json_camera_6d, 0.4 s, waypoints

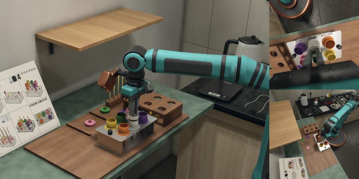R -4 87 1760, -4 90 44, -61 33 -72, 13. Camera 1885, 4 -90 -43
{"arm": {"position": [-0.004, 0.087, 1.760], "rotation": [0.793, 0.298, -0.531, -0.608, 0.326, -0.724], "gripper": 0.013}}

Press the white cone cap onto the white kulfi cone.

{"arm": {"position": [-0.003, 0.100, 1.765], "rotation": [0.793, 0.298, -0.532, -0.608, 0.321, -0.726], "gripper": 0.007}}
